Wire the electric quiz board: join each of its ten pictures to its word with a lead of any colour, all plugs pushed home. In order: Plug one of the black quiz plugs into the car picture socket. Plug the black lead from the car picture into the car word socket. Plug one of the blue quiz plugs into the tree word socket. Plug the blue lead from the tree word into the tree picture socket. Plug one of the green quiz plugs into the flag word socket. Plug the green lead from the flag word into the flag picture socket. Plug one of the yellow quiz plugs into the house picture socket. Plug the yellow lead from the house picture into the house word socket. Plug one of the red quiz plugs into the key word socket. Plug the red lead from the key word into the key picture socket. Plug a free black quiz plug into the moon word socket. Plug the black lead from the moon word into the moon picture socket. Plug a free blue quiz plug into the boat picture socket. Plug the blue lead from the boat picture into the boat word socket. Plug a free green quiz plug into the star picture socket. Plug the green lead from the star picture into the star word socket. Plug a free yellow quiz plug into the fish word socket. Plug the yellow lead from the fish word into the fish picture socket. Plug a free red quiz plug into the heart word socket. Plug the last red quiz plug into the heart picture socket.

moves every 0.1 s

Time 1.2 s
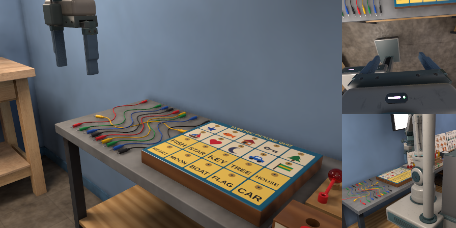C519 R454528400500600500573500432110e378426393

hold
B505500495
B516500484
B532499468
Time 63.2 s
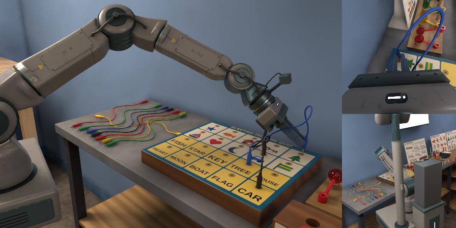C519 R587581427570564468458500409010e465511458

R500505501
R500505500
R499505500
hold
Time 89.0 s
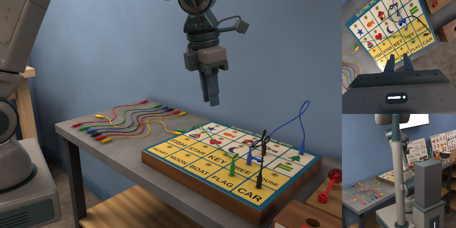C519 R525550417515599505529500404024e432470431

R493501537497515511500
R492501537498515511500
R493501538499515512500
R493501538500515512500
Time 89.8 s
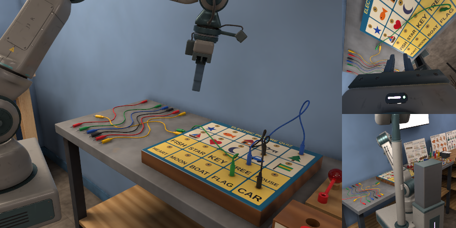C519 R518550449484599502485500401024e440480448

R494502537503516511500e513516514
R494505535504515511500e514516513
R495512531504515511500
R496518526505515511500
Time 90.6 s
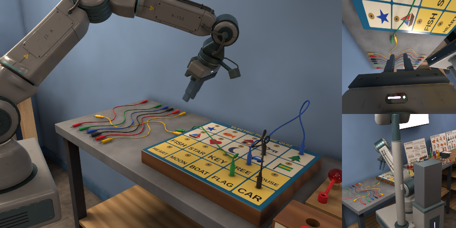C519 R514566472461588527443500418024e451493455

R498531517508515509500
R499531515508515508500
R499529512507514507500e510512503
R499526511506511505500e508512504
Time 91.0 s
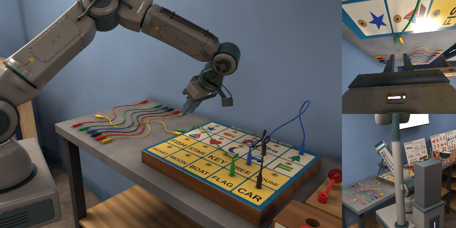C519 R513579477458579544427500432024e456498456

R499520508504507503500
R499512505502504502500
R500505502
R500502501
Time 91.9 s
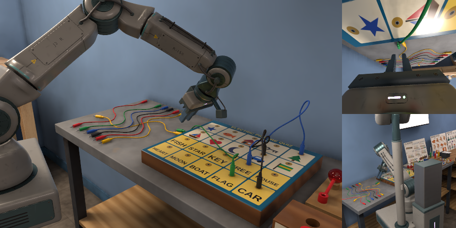C519 R511586482460579547424500435017e456500459

R485519517495497496500
R489518512495498496500
R494516506496498496500
R499513501
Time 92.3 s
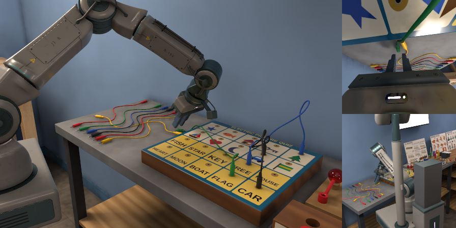C519 R506594487463584540427500432017e451500464

R501511499
R504506496499500500500
R504502495
R505500495
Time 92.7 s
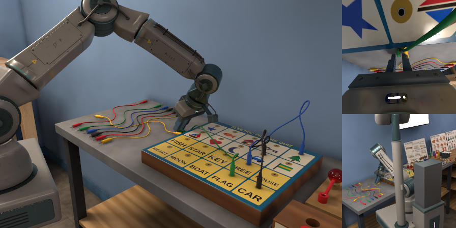C519 R507597486464585538427500432017e453502464

R504500495
hold
hold
hold
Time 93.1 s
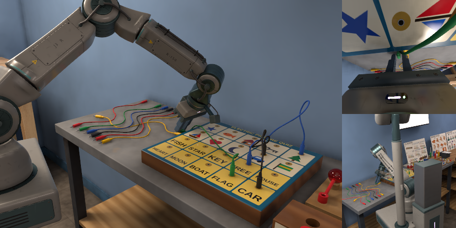C519 R508597484464585539427500432017e454503464

R500501500500500500483
hold
hold
hold
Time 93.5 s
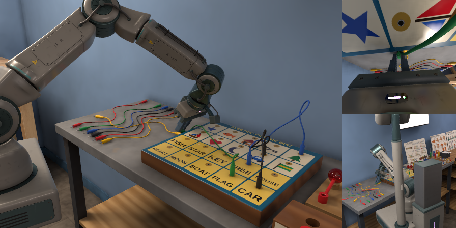C519 R508597484464585539427500432009e454503464

R500499500
R500496500e497499503
R501490499499500499500
R502479498497499497500
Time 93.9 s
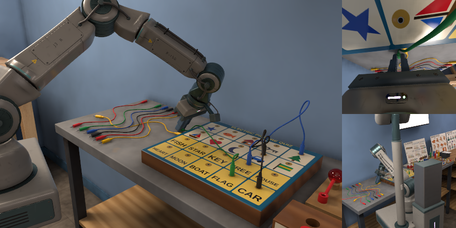C519 R508595484464585538427500432009e453502464

R505468495495498495500
R509459490493497493500
R514455484491496491500e485484497
R518453480490496491500
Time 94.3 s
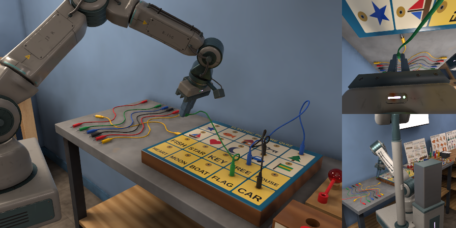C519 R512579480472592529430501429009e447495463

R520453478489496491500
R522455476490496490500
R523458475490496490500
R526469471491496489500
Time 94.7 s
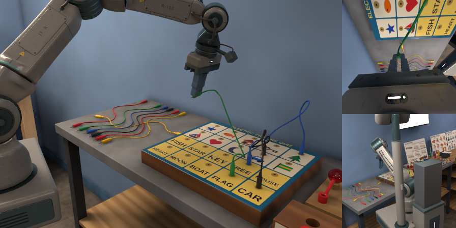C519 R521560471484598513434500425009e444490460

R530480467491496489500e507503497
R534490463491496489500
R535496462491496489500
R536499461491496489500
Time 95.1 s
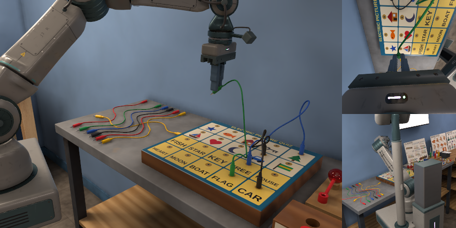C519 R535554456500600500439500421009e448492458

R536499460491496489500
R536499460491496489500
R535499460492496488500e513508495
R535499460492496488500
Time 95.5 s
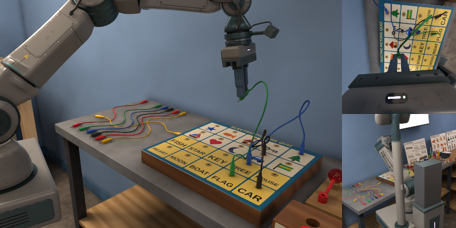C519 R551553440516598489444500417009e454495455

R535499461492496488500
R534500461492496488500
R533503462492496487500
R528511468493496487500
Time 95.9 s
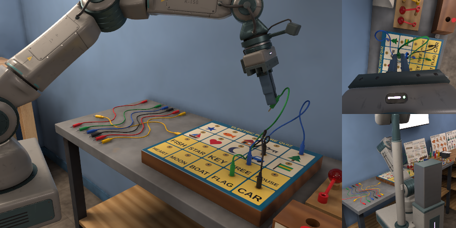C519 R566553424534592480449500414009e460498451

R522521475493496487500
R515532484493496487500
R509538490493496488500e497508516
R504537494493496488500
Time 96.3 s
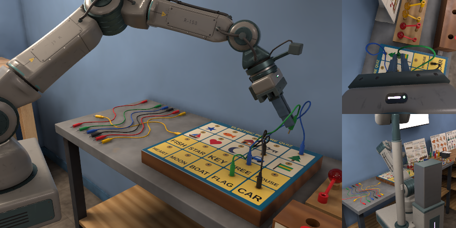C519 R573565416551582474454500411009e461501454

R501533497494497489500
R499528500496498491500
R499523502498498494500
R499516501
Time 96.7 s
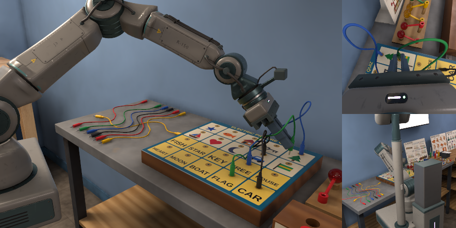C519 R574577415562573471458500409009e460502457

R500510500
R500505500
hold
hold
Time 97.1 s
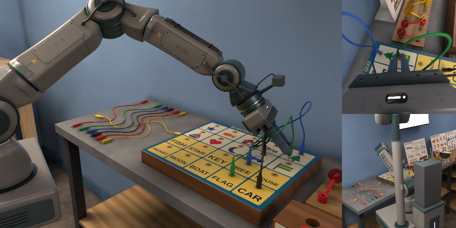C519 R574580415563573471458500409009e460503456

hold
R500502500
R500504499
R501506499
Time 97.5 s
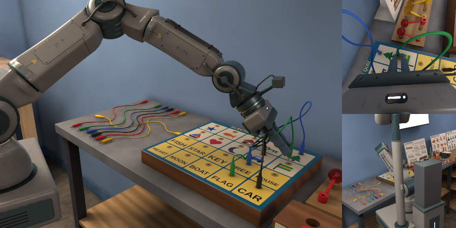C519 R574581415563573471458500409009e461503456

R501506500
R500505500
R499504500
R499503500
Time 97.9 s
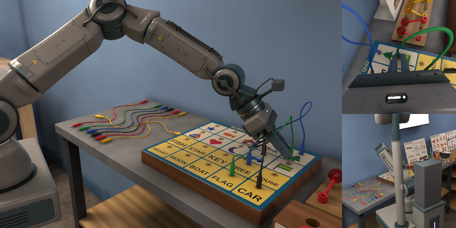C519 R574582415563572471458501409009e461503456

hold
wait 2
R499500500
R500498500
hold
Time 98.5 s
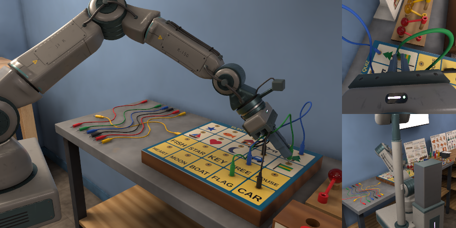C519 R574582415563573471458500409009e461503456

R500499499
R500503499
R500504500
R500503500
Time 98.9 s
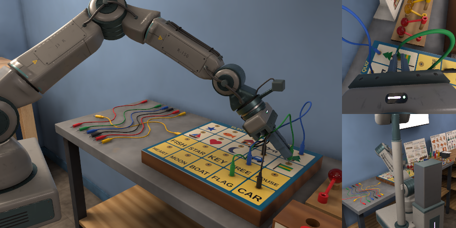C519 R574582414563572471458501409009e461503456

R500503500
hold
hold
hold
R499505500
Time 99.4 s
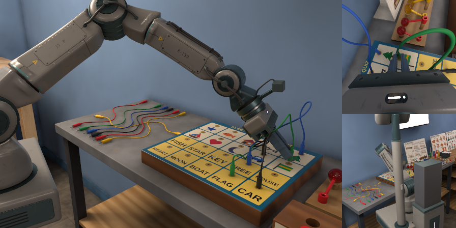C519 R574583415563572472458501409009e462504456

R499509500
R499512500
R499513500
R499512500
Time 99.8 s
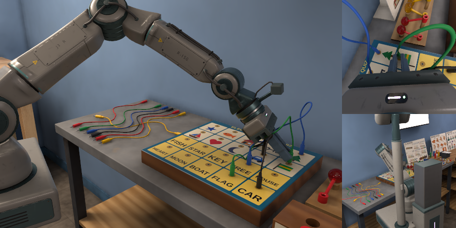C519 R574584415564571471458501409009e462504456

hold
R500507500
R500505500
R499504500
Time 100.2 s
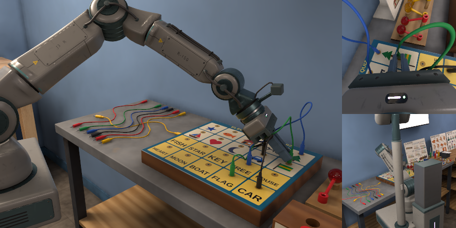C519 R574585415564572471458501409009e462504456

R499504500500500502500
hold
hold
R500507500501500502500
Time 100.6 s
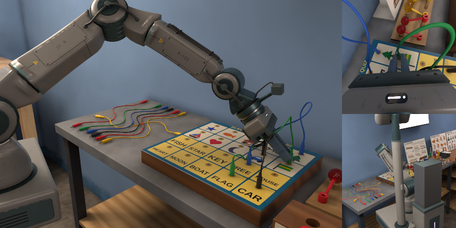C519 R574585415563572471458500409009e462504456

R500510500501500503500
R500511500501500504500
R500510500502500504500
R500508499502500504500
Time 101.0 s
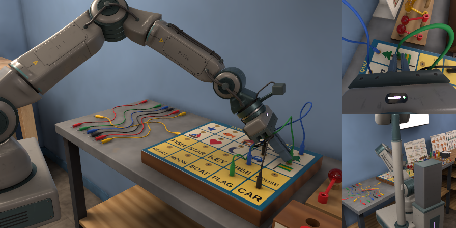C519 R574585415562573472458501409009e463505455

R500505499
hold
hold
R500501499
R500497500
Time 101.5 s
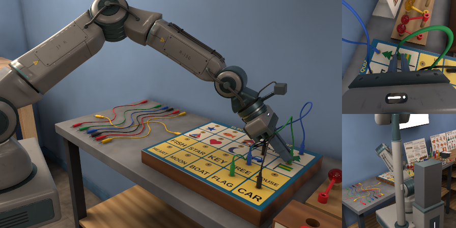C519 R574585415561574472458500409010e463504455

R500494500499501500500
R499492500499500497500
R499494500498500496500
R499499500498500496500
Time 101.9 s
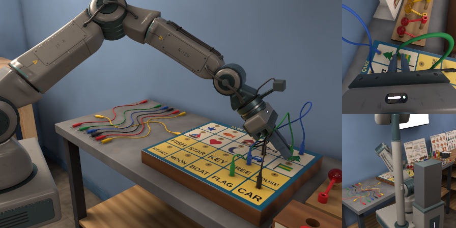C519 R574582414563572471458500409010e461504456

R500506501498500497500
R500509501
R500512500
R500514500
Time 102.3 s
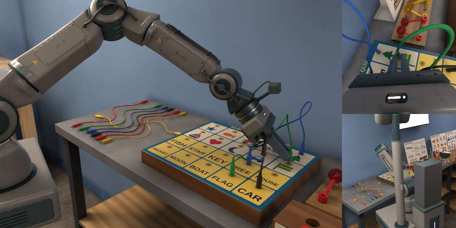C519 R574584415565569470458500409010e461504457

R500511500
R500509500
R500506500
R500500500
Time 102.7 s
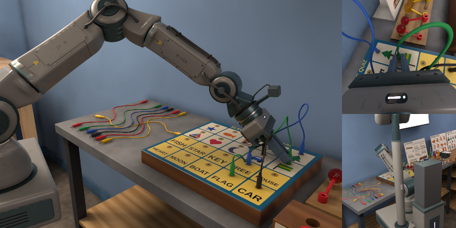C519 R574586415565570470458500409010e462505457

hold
R500499500
hold
hold
R500499500500500499510
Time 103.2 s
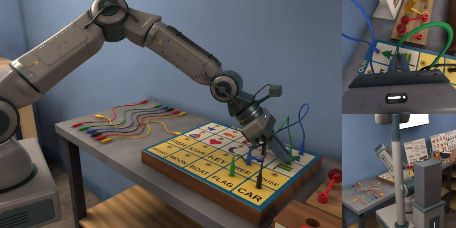C519 R574586415564570470458500409010e462505457

R500499500500500499506
R499500500500500500500
R496497502
R491491504
